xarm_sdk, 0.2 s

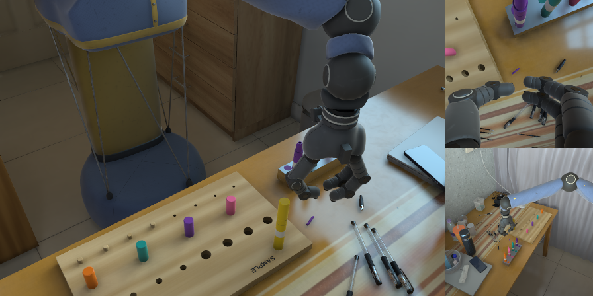R 984 20 86, 0 -1 -100, 34 94 0, 14, tips 0 -19 158, 15 17 160, -15 17 160. Base. Camera 1369 -461 686, -65 42 -64, 54 84 0
arm.set_servo_cartesian([983.9, 20.4, 86.0, -179.8, 0.3, 159.9])
arm.set_gripper_position(77)
arm.move_thumb(0.0, -19.2, 158.4)
arm.move_index(15.2, 17.0, 160.0)
arm.move_middle(-15.2, 17.2, 160.0)
base.move(0.0, 0.0, 0.0)

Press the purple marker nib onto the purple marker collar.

arm.set_servo_cartesian([983.5, 20.6, 83.4, -179.9, 0.2, 168.5])
arm.set_gripper_position(78)
arm.move_thumb(0.0, -19.3, 159.0)
arm.move_index(15.2, 17.3, 160.1)
arm.move_middle(-15.2, 17.5, 160.4)
